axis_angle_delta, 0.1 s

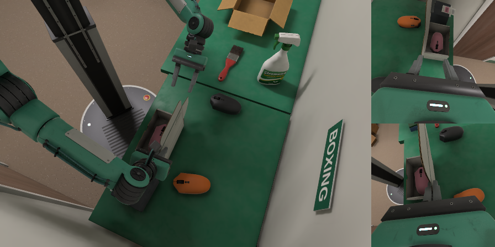R 538 90 137, -44 57 -69, 79 62 1, 1. L 366 256 164, 47 -60 -65, -79 -61 1, 54. Base. Camera 792 39 874, -37 20 -91, 49 87 -1

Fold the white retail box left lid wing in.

right position: 0.1 0.0 0.0; rotation: 0.89 0.05 -0.45 0.1; gripper: 0.0
left position: 4.3 3.2 0.1; rotation: -0.84 -0.42 -0.33 0.3; gripper: 5.1
base: 0.0 0.0 0.0
